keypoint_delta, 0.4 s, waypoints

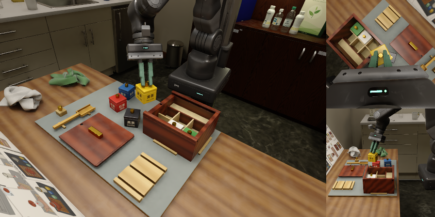R -29 335 570, 12 87 -48, -97 0 -25, 14. Base. Camera 539, 5 61 79, 100 -8 0

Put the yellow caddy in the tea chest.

R544510450516499516547499512 B500500500
